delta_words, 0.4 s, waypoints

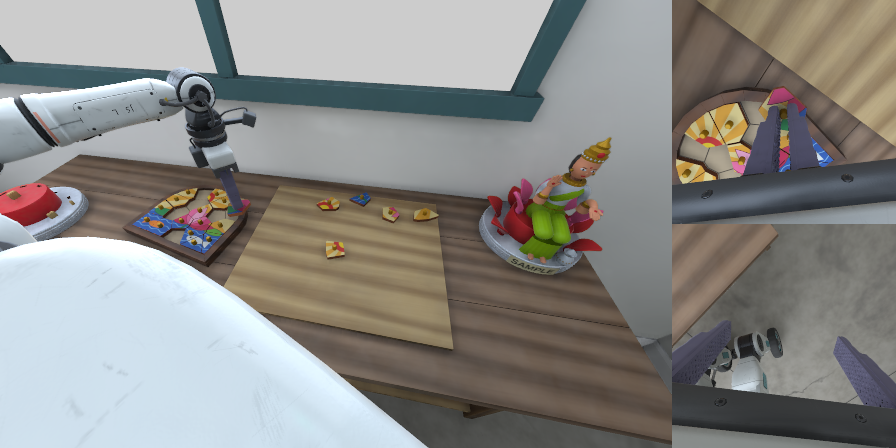R 443 313 -89, 0 100 0, 49 0 -87, 128. L -251 416 464, 0 100 0, 54 0 -84, 10. Base. Head 36 47. Camera 497, 0 73 68, 100 0 0

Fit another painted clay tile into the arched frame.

R right 0 L left 145 down 6 away 16 cw 24 close 4 E500500
